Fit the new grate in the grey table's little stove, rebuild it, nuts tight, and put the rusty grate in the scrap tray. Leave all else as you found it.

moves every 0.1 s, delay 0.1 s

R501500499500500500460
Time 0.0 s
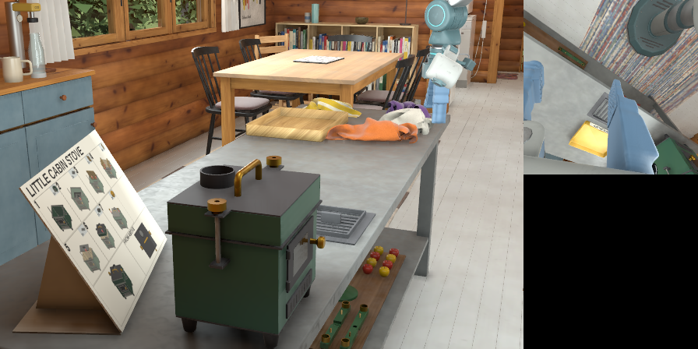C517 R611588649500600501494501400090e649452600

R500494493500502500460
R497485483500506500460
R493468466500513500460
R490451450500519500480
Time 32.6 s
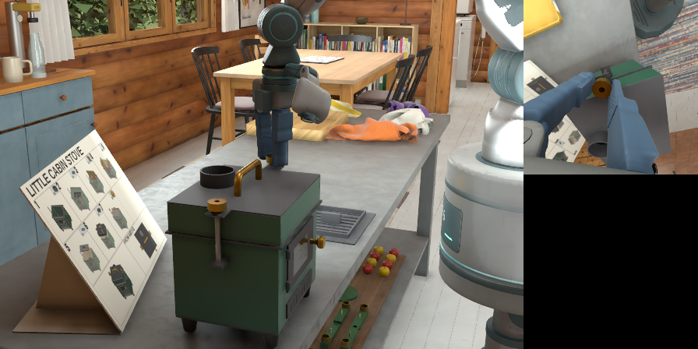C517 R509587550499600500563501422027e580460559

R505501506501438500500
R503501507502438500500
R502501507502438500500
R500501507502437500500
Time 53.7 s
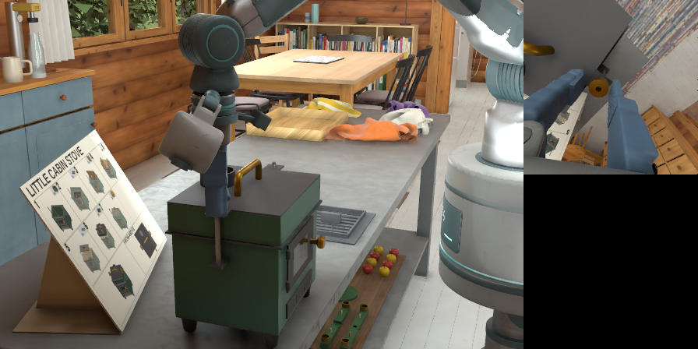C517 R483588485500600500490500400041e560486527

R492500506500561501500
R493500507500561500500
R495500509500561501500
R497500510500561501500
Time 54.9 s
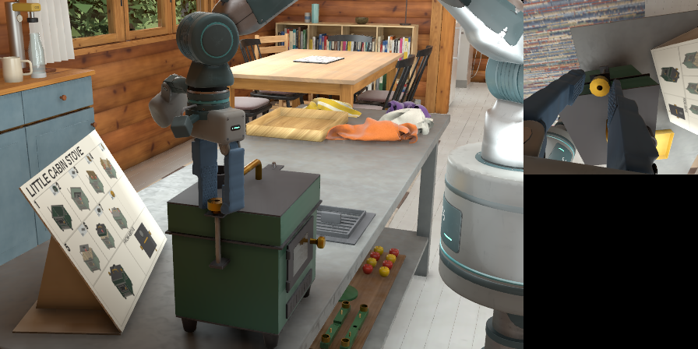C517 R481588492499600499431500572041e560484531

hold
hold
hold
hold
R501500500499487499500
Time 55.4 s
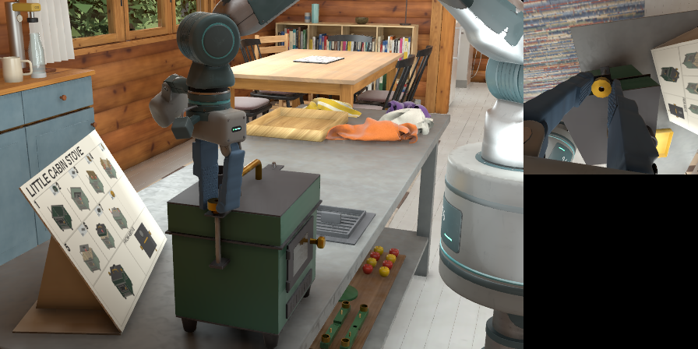C517 R481588492499600500430499571029e560484530

R499500497499464499500
R499500495500445499500
R500500494499438500500
R502500494499438500500
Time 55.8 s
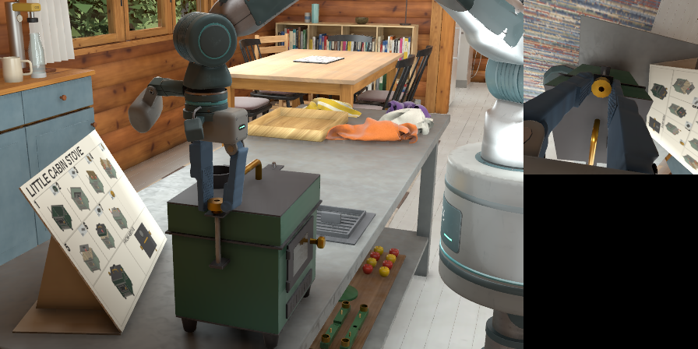C517 R480588491499600501407499536029e559486529

R503500494499438500500
R505500494499438500500
R507500495499438500500
R508500497500438500500
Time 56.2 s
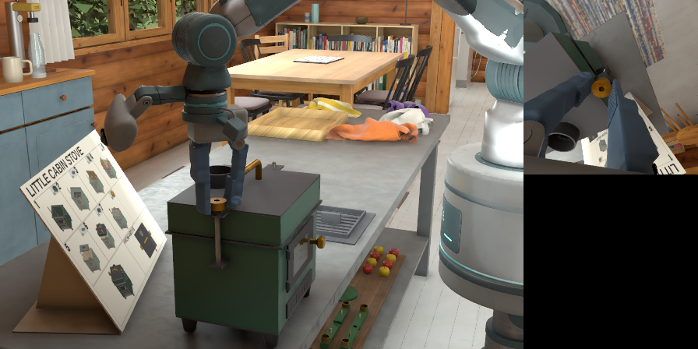C517 R480588488499600500413499452028e559486528

R509500498500438500500
R509500500500438499500
R510500501500438499500
R510500503500438499500
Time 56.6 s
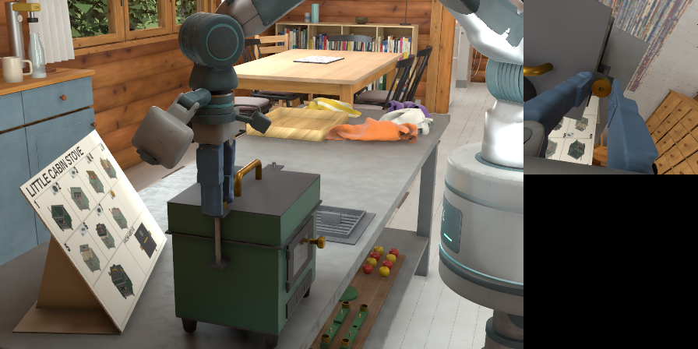C517 R482588486498600500481500402028e561485527

R509500505500438499500
R508500506501439499500
R507500508501439500500
R506500509501438500500
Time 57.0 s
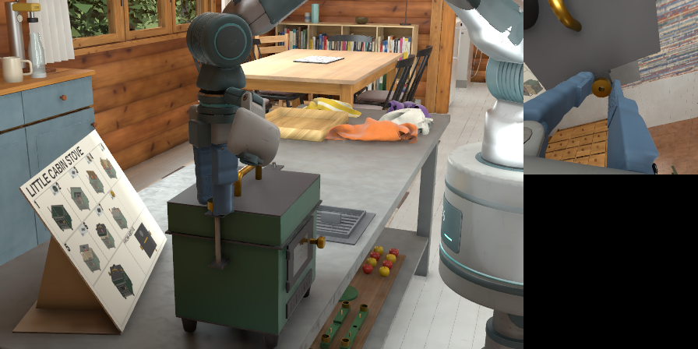C517 R485588486499600499563500422028e562483528

R504500509501438500500
R503500510501438500500
R501500510501438500500
R499500509501438501500
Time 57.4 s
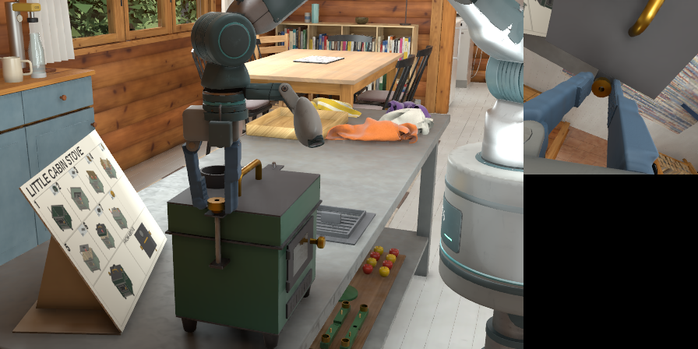C517 R487588489499600499600501498028e563481530

R498500509501439501500
R496500508501439501500
R495500506500438501500
R496500505500451501500
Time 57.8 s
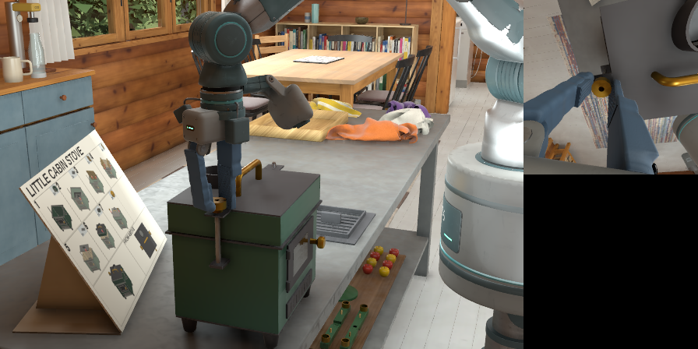C517 R486588492500600500566500575028e562481531

R498500503500474501500
hold
hold
R501500501500500501500
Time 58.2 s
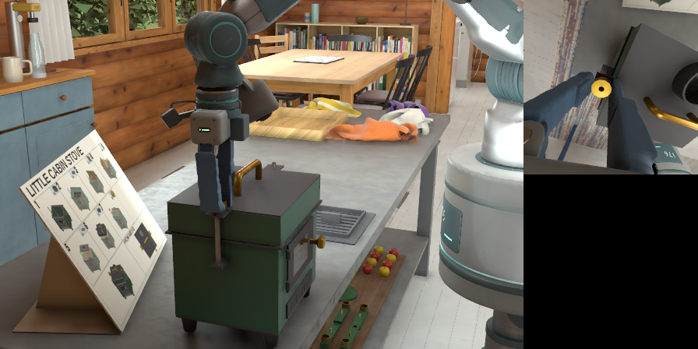C517 R484588493500600500527500596028e562482531

R501500501500500501515
R501500501500500501512
hold
hold
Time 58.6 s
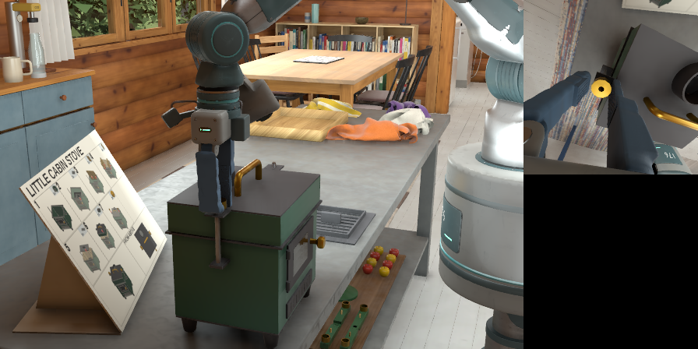C517 R484588493499600500526500596040e562482531

R502501501500501500500
R503501503500504500500
R504500505500511500500
R506499503500530500500
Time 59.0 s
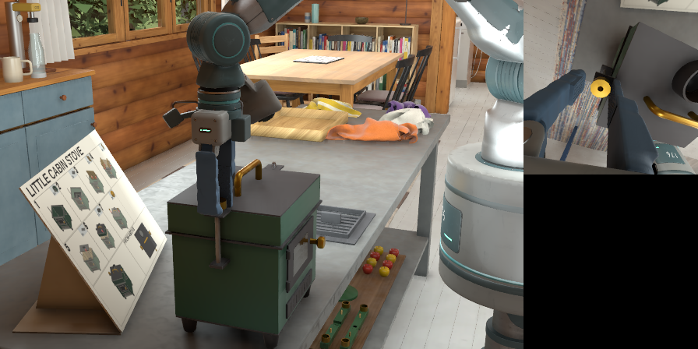C517 R485588493499600500530500595041e562482531

R508500499499549500500
R509501494499559500500
R508500493500561500500
R505499492500561500500
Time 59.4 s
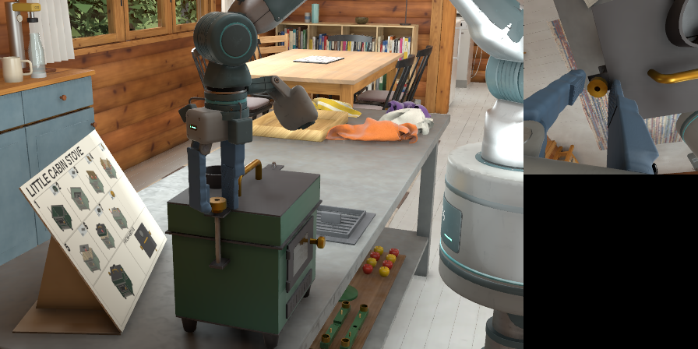C517 R487588492499600500583501556041e563480531

R503500491500561500500
R501501491499561500500
R499501491499561500500
R497500493499561500500
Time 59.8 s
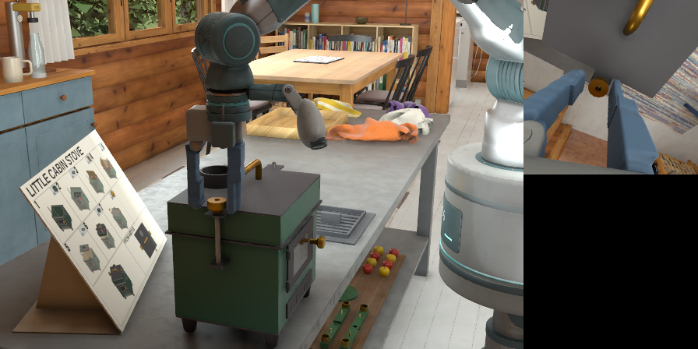C517 R488588488499600501597501474041e564481529

R496500493499561500500
R494500494499562500500
R493500495499562500500
R492500498500561500500
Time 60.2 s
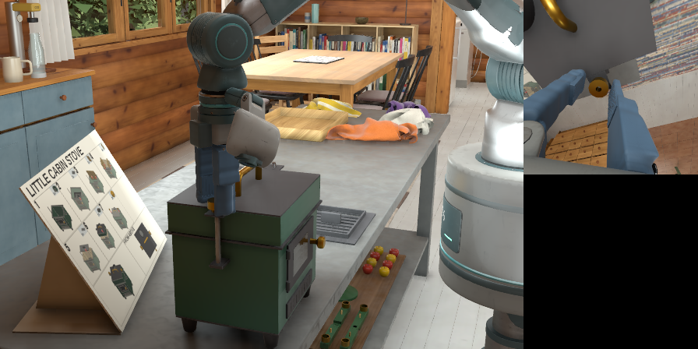C517 R485588485499600500543500410041e562483527

R491500501500561500500
R491500503500561501500
R492501505500561501500
R493500506500561501500
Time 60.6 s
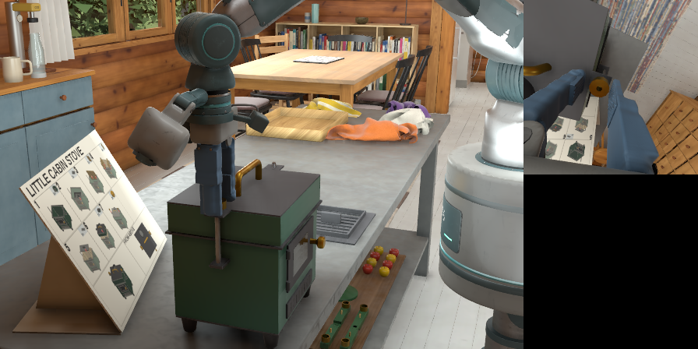C517 R481588485500600500459500409041e560487527

R494500508500561501500
R496500509500561501500
R498500510500561500500
R500500510500561500500
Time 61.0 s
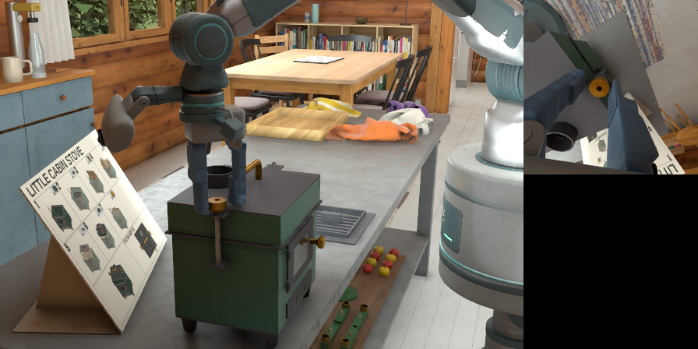C517 R479588488499600500404499471041e558488528

R502500511500561500500
R504500511500561501500
R506500509500557500500
R506500505500537500500
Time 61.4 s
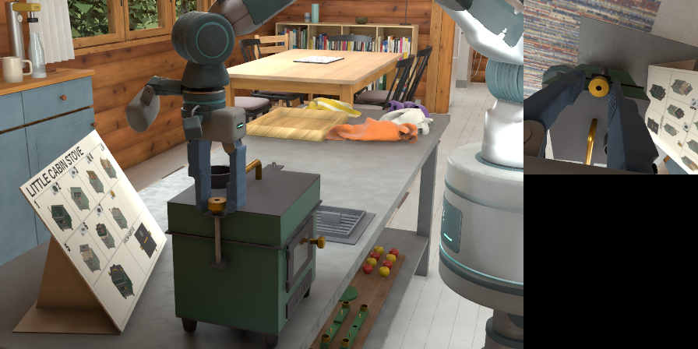C517 R479588492499600499416499554041e559486530

R505500500501515500460
R504500499501502500500
hold
hold
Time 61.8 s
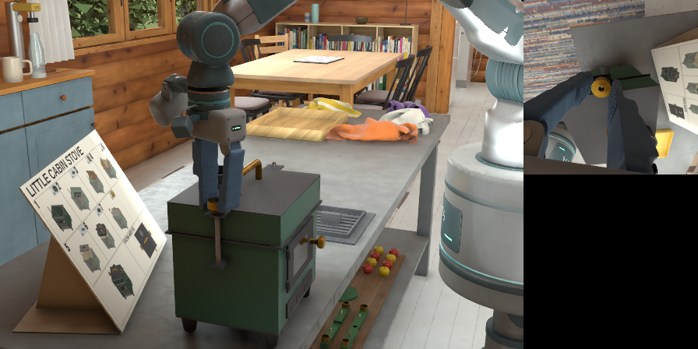C517 R481588492499600500430499572029e560484530

R501500501500496500500
R500500499500476499500
R499500496500453499500
R499500494499440500500
